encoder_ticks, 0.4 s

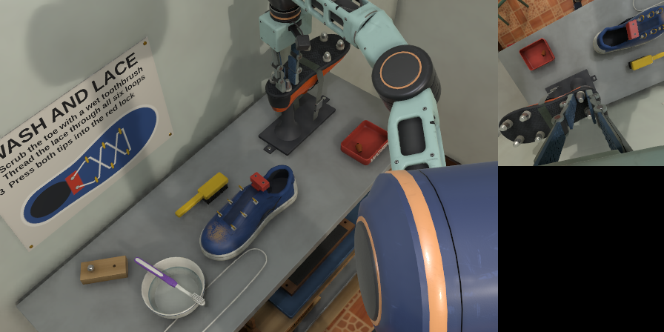R joints 47 71 69 46 -62 89 -2, 633 -293 221, 0 0 -100, 5 100 0, 24. Torso joints 392. Base. Camera -73 336 1132, 50 -35 -79, -65 -76 -7
2588,2858,2838,2572,1339,3062,2022,24,392,0,0,2048

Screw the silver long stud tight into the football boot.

2597,2876,2885,2576,1293,3078,1438,24,392,0,0,2048
